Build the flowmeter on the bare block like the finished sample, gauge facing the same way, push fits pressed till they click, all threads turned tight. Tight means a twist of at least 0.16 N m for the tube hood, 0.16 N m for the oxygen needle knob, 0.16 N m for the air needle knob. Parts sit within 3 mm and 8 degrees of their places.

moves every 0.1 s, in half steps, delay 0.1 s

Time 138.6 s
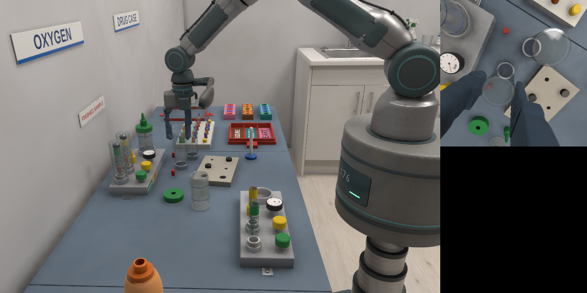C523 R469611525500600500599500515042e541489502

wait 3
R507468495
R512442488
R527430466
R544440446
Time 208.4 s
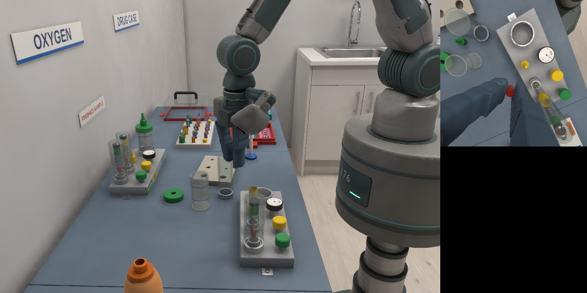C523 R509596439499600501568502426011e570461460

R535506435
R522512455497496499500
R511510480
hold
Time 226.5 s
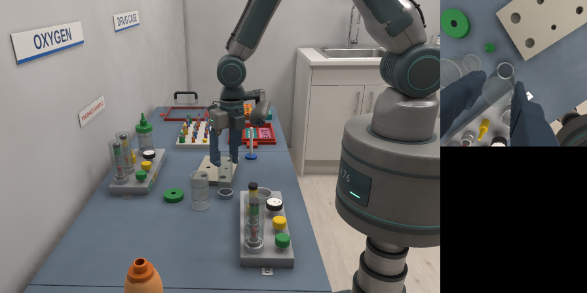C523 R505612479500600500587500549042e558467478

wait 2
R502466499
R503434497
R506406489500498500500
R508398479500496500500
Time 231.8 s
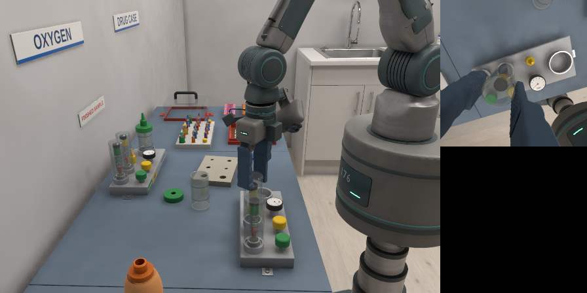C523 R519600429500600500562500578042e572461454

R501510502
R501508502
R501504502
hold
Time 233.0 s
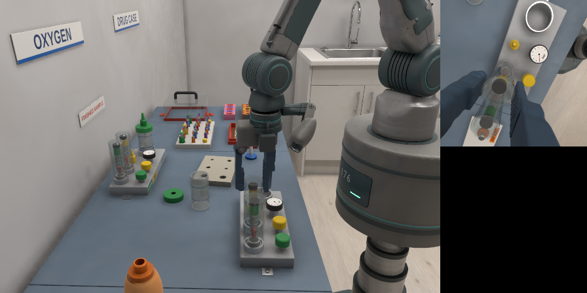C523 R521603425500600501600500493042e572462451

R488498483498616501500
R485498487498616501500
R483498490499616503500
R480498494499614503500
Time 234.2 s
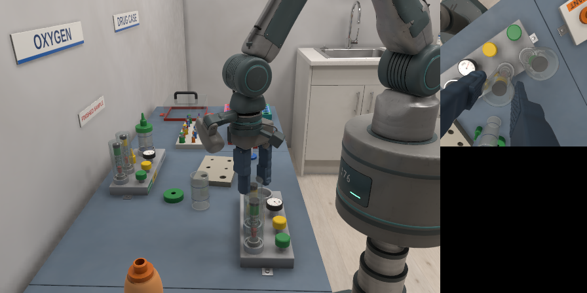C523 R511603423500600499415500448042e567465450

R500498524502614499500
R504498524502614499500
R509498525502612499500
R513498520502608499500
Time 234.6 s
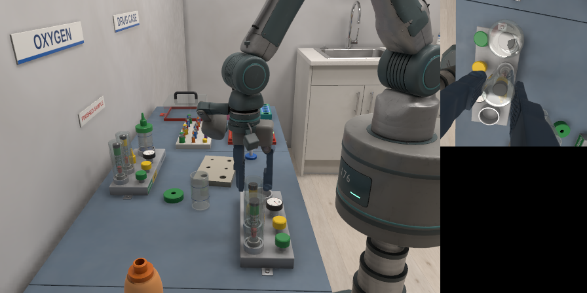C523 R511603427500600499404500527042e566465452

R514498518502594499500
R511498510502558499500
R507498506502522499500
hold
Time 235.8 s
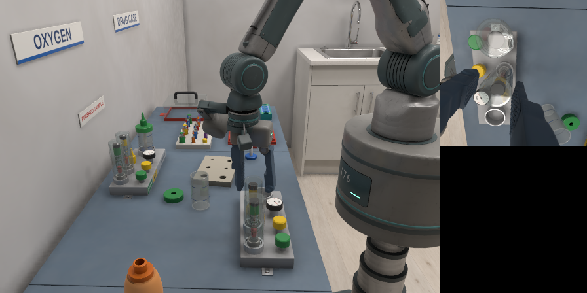C523 R510603427500600500402500521052e566465452

R506496478500382500500
R511498480497382499500
R516498482497380499500
R520498485498380501500
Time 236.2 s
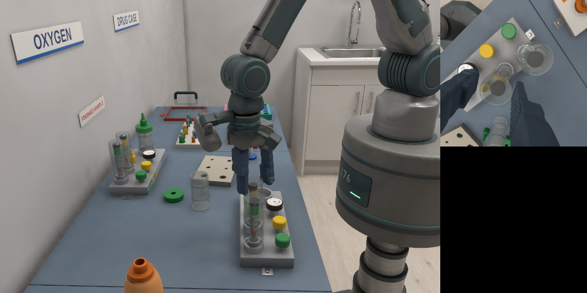C523 R511603422501600500421501439052e566466450

R521496489498380501500
R524498496500382500500
R526498500500382500500
R526498504499380498500
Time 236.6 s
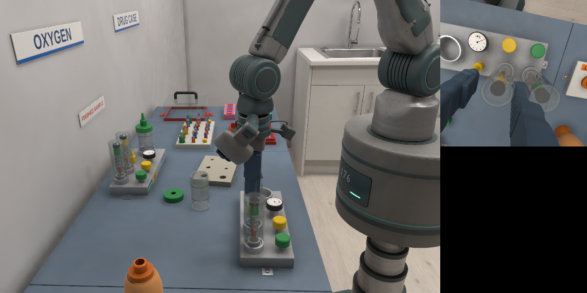C523 R516603420500600501495501400052e568465449

R524496509499380498500
R522498515499380498500
R521498517500382500500
R513498520500388500500
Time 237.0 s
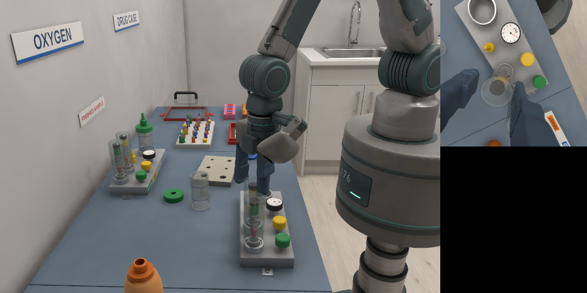C523 R520603421500600500573500432052e571463449

R504496520499402498487
R502498514499440498500
R501498506500476500500
hold
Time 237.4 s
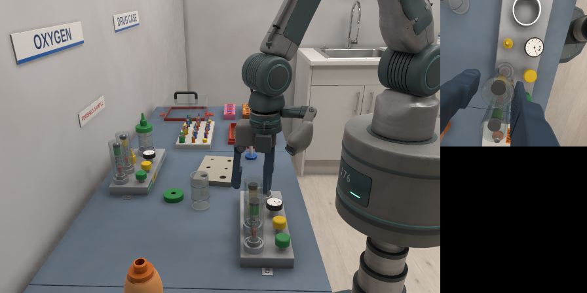C523 R521603424500600500598500483043e572462451

R500498500500508500500
R498498495500542500500
R494498487500580500500
R489498485500606500500
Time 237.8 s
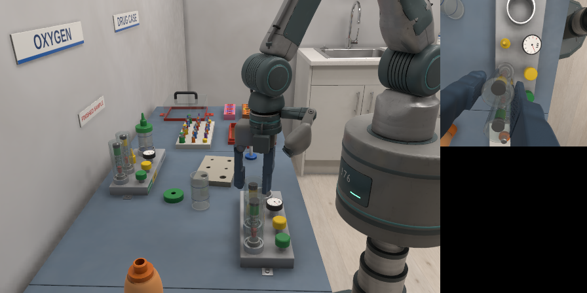C523 R521603423500600500594500465042e571462451

R485498487500618500500
R483498490501622502500
R480498494501622502500
R478498499501622502500
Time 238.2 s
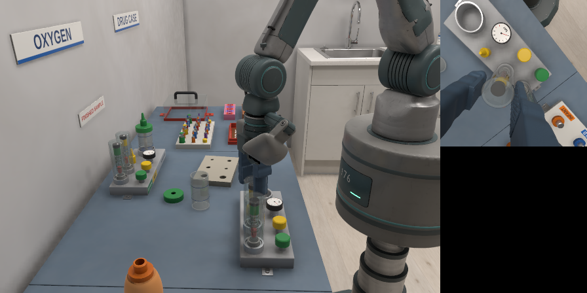C523 R518603420501600500536500407042e570464449

R477498503502622504500
R480498509502622504500
R481498512501622502500
R484498518501622502500
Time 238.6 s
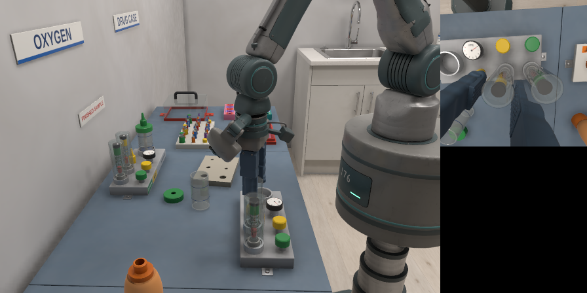C523 R514603421501600500452500412042e568465449

R487498521503620501500
R493498523503620501500
R496498526503620501500
R502498525503620501500
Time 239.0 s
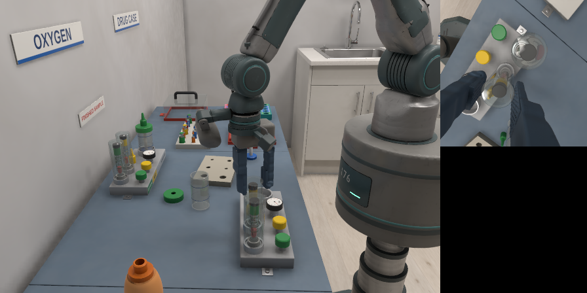C523 R511603424500600499402500481042e566466451

R507498525503620501500
R510498522502614499500
R512498519502600499500
R509498511502560499500
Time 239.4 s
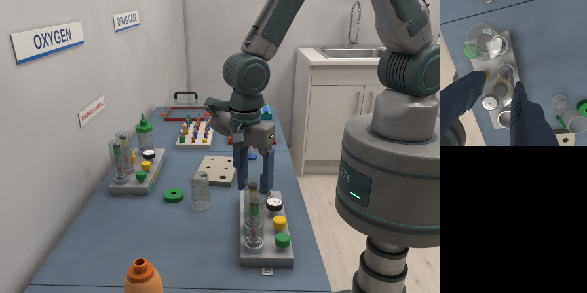C523 R512603428500600499421500561042e567465453

R505498507502522499500
hold
hold
R503498503502500499510
hold
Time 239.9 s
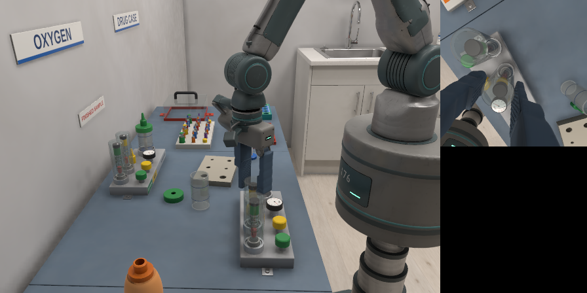C523 R512603429500600499433501574042e567464454

hold
hold
R500498500500492500500
R493498494498456501500
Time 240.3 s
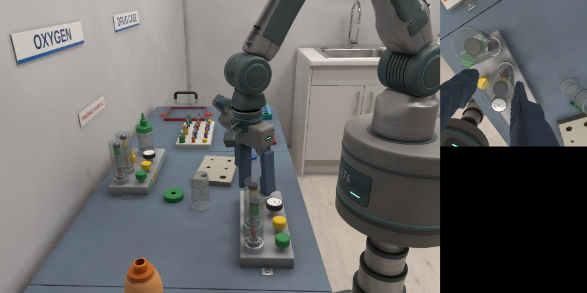C523 R513603429500600500433500574052e567464453

R487498490498414501500
R486496484500390500500
R491496480500384500500
R501498478498382501500
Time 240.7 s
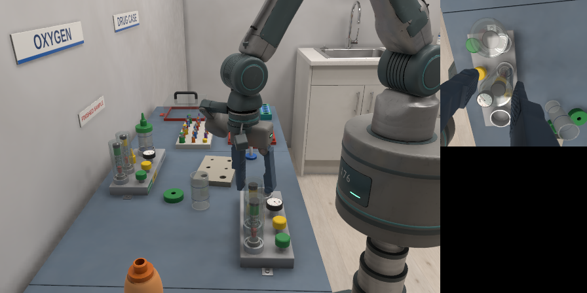C523 R510603427500600500405500531052e566466452

R507498477498380501500
R513498479498380501500
R516498482500380500500
R520498485500380500500
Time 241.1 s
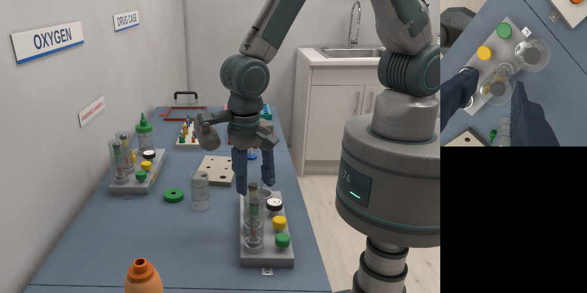C523 R511603422500600500415500448052e566466450

R521496489498380501500
R524496496497382499500
R526498500499382498500
R524498505499380498500
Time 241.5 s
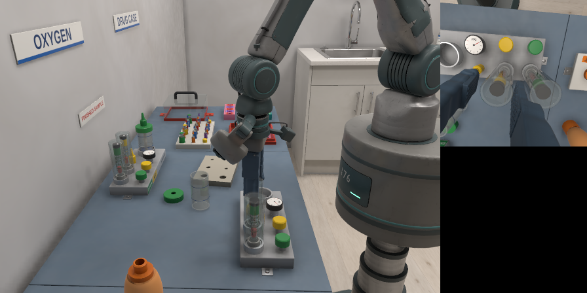C523 R515603420500600500485500401052e568465449

R524498509500380500500
R522496515500382500500
R521496517499382498500
R512498519499388498500
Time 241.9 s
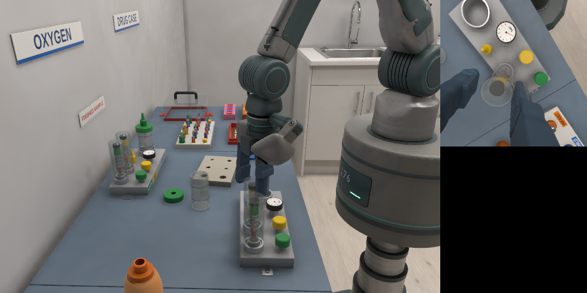C523 R520603421500600501565501424052e571463449

R504498520499400498487
R502498514500438500500
hold
hold
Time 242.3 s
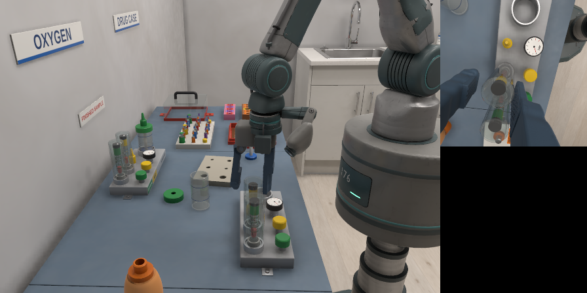C523 R521603424500600500598500482051e571462451

hold
R501498502500500500500
R501498502500506500500
R498498496500542500500
R495498489500580500500
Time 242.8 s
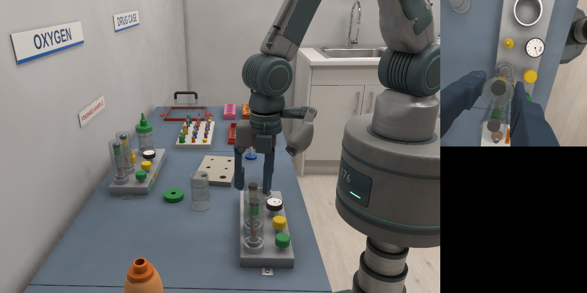C523 R521603424500600500598500482042e572462451

R490498487500606500500
R485498487500616500500
R483498490500620500500
R480498494499622503500
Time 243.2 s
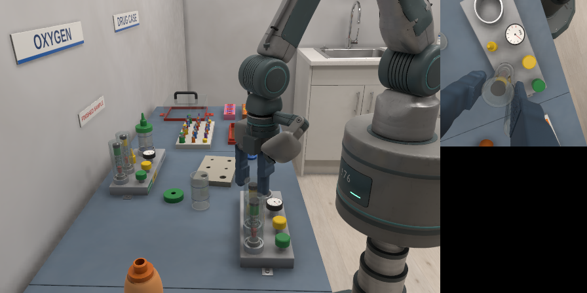C523 R519603421501600501564500424042e570464449

R480498498501622502500
R480498504501622502500
R480498509501620502500
R481498512501620502500
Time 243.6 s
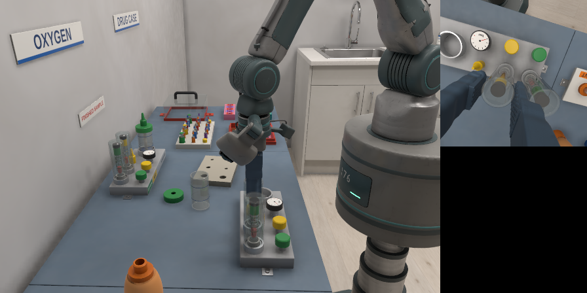C523 R515603420501600500482500402042e568465449

R486498517503620501500
R487498521503620501500
R493498523503620501500
R498498525503620501500
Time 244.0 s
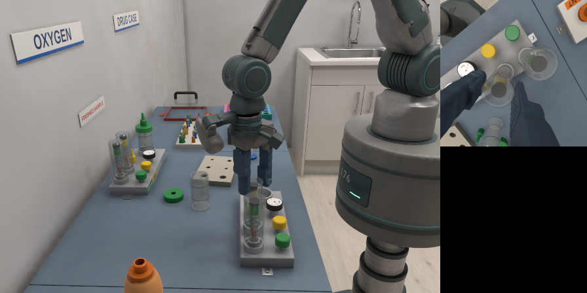C523 R511603423501600499413500451042e566466450

R502498525502620499500
R506498524502620499500
R511498521504612498500
R512498517504598498500
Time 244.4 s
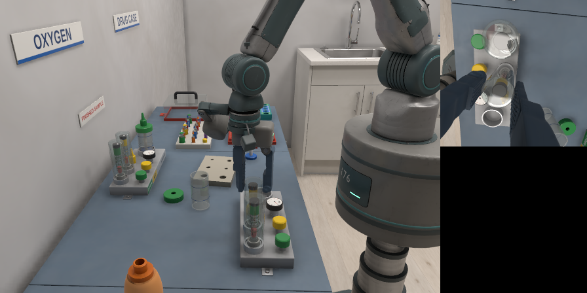C523 R511603427499600499406500535042e566465453

R509498511502562499500
hold
hold
R503498501500500500500
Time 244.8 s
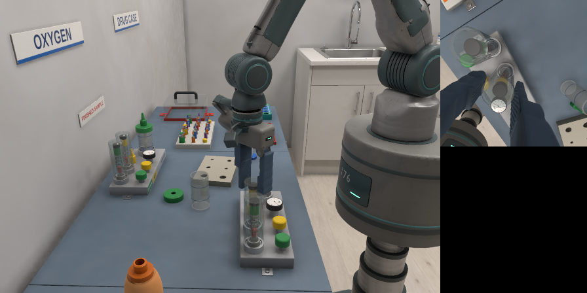C523 R512604429500600500433500574042e567464453

hold
R503498501500500500510
hold
R501498502500492500500
R494498496500456500500
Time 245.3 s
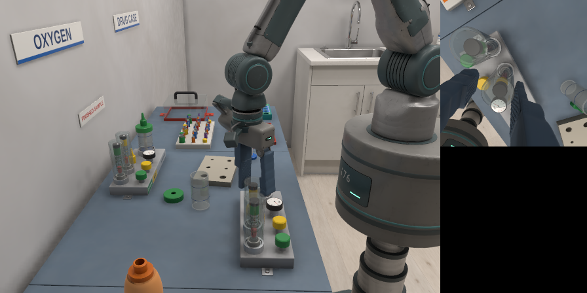C523 R512604429500600500432500574052e567464453

R487498490500416500500
R486498484500390500500
R493498479500382500500
R500498476500380500500
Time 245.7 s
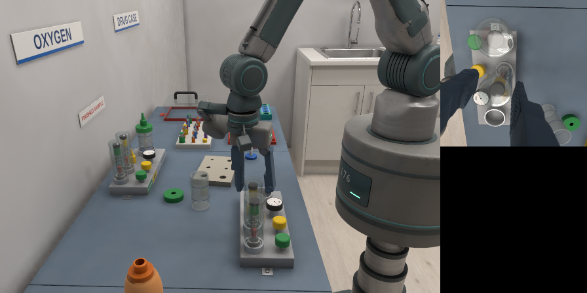C523 R510604427500600500402500521052e566466452

R507498477500382500500
R511496480497382499500
R516496482497380499500
R520496487498380501500
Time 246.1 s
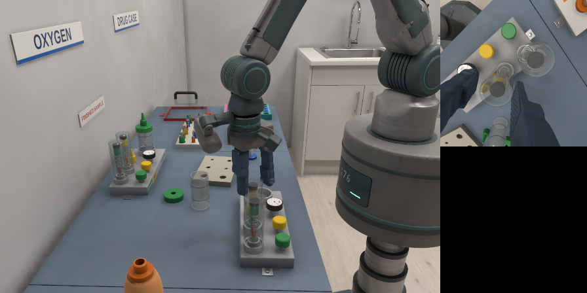C523 R511604422501600500421501439052e566466450

R522498490498380501500
R524498494500380500500
R525498498499382498500
R526498504499382498500
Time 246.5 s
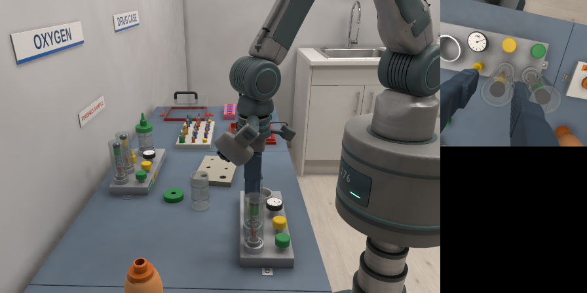C523 R516604420500600501496501400052e568465448

R524498509499380498500
R522498515500380500500
R519496518498382501500
R513496520499388498500
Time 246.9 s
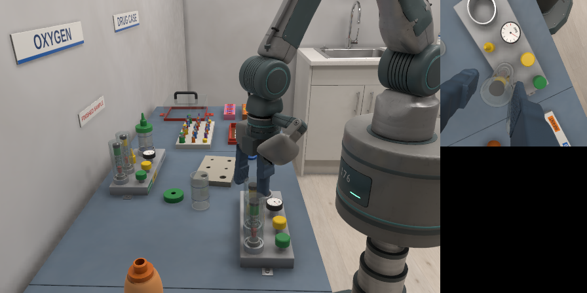C523 R520604421500600501573501432052e570464449

R507496521499402498486
R502500514500438500500
R501498506500476500500
hold
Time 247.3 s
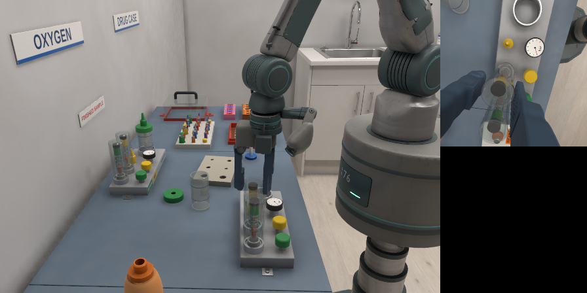C523 R521604425500600500599500483041e571462451

R502498499500508500500
R499498494500542500500
R494498487500580500500
R489498485500606500500
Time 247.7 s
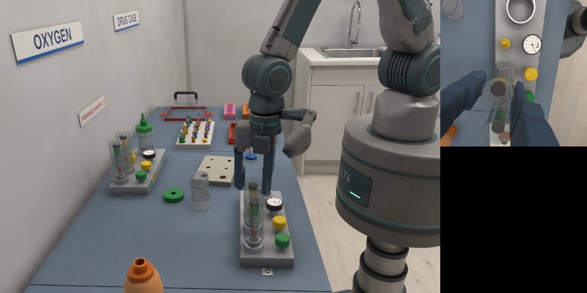C523 R521604424500600500593500464042e571463451

R485498487500616500500
R482498488500620500500
R480498494501620502500
R478498499501620502500
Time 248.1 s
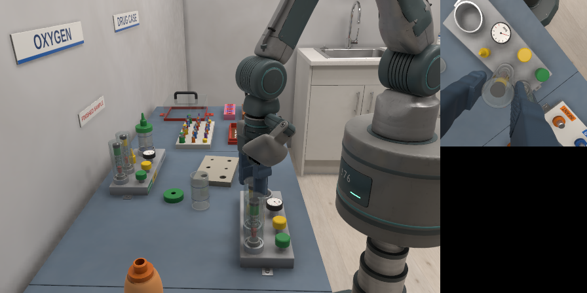C523 R518604420501600500536500407042e569464449

R477498503501620502500
R478498510501620502500
R480498513501620502500
R484498518503620501500
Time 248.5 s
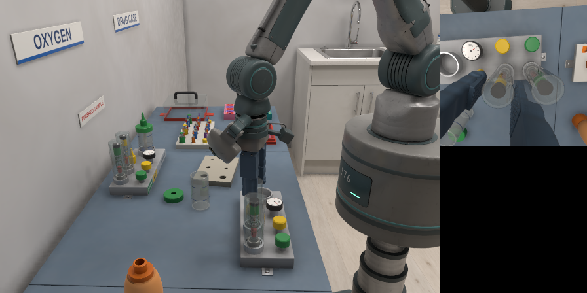C523 R514604420501600499451500413042e567466449

R487498521503620501500
R491498524503620501500
R496498526504622500500
R500498526504622500500
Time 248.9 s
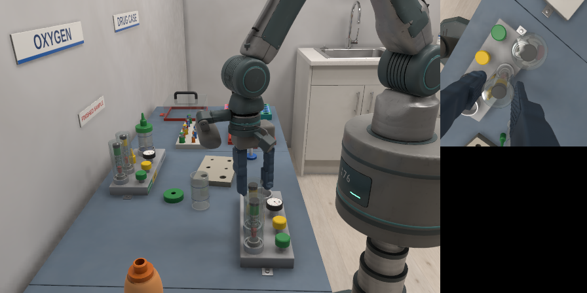C523 R511604424500600499402500481042e566466451

R507498525502618499500
R510498522502612499500
R512498519502600499500
R510498513502562499500
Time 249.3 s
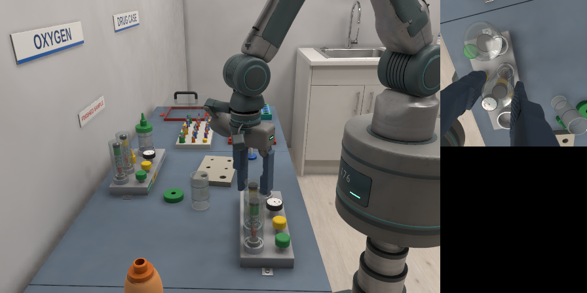C523 R512604428500600499420500560042e566465453

hold
hold
R503498503502500499500
hold
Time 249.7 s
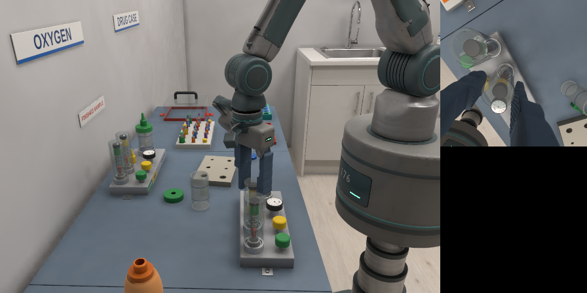C523 R512604429500600499433500574042e567464453

hold
R503498503502498499510
hold
hold
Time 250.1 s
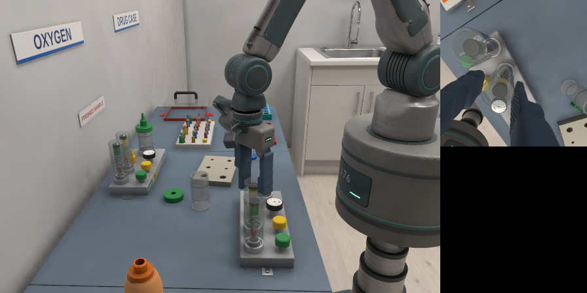C523 R513604429500600500433500574052e567464453

hold
R500498500500492500500
R492498497500458500500
R486498493500420500500
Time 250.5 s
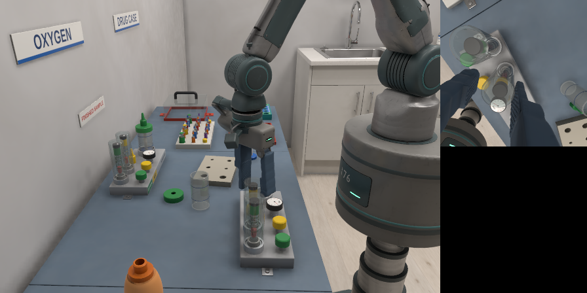C523 R512604429500600500429500571052e567465453

R487498486498398501500
R493496479498390501500
R501496478500388500500
R506498478500388500500
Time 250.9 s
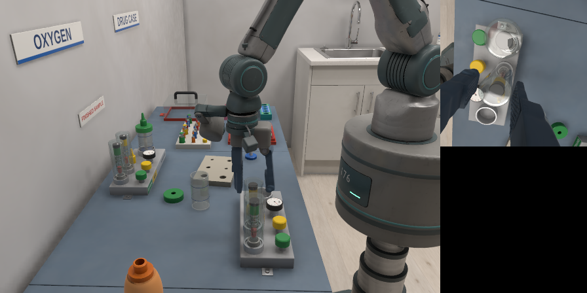C523 R510604426500600500400500504052e565466452

R508498479499388498500
R512498482497388499500
R518498486498388501500
R521498489498388501500
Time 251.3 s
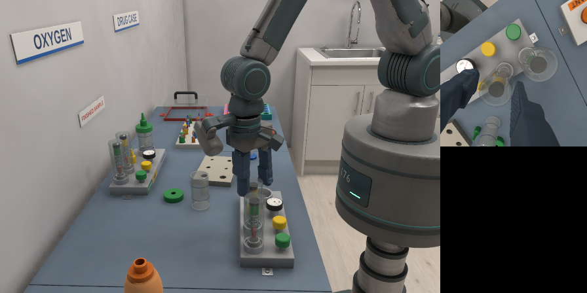C523 R512604421501600500428500430052e566466449

R523496492500388500500
R523498497499388498500
R522498501499388498500
R522498506498390501500
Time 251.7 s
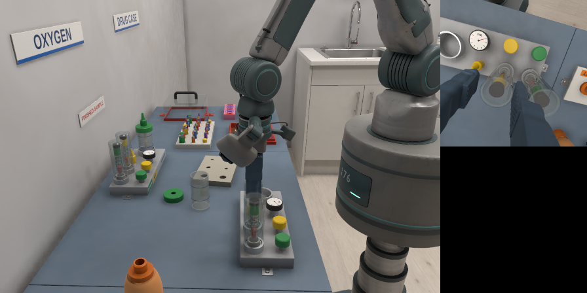C523 R516604420500600501502501400052e568465448

R524496509498390501500
R523496514499388498500
R518498516499388498500
R513498520500390500500
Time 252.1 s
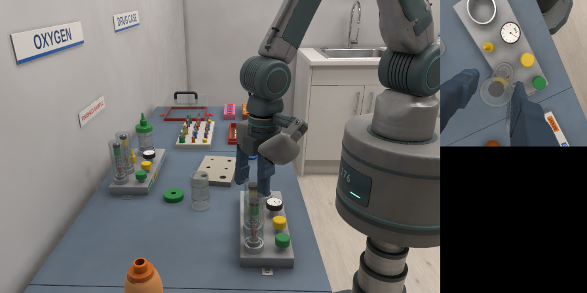C523 R520604421500600500573500432052e570463449

R507498521500394500500
R503496521500406500487
R499498513500442500500
hold
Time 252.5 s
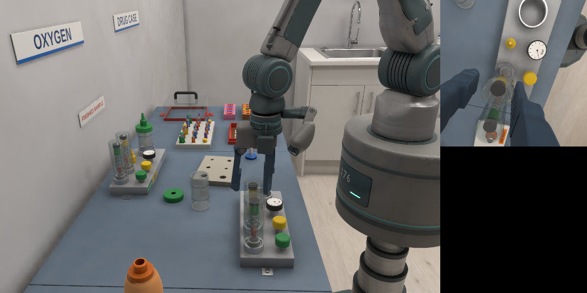C523 R521604425499600500600500496050e571462451

hold
R502498499502508499500
R500498496502540499500
R497498488500576500500
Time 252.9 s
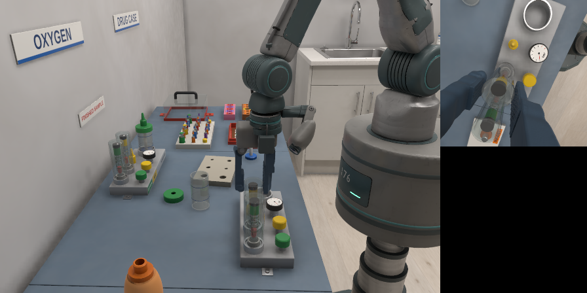C523 R521604425500600500600500495042e571462451

R494498485500600500500
R491498484500610500500
R487498486498612501500
R484498489498614501500
